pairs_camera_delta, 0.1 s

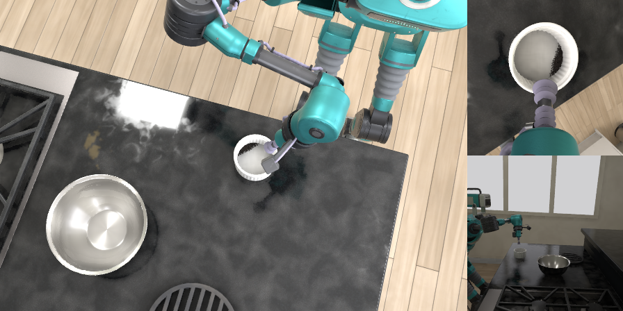R 70 -15 1021, -43 26 87, -81 -54 -23, 40. Camera 1060, 0 -28 -96

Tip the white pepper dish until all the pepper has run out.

position x=+9 y=-1 z=-2 rotation rx=+1.1 ry=-9.1 rz=+1.0
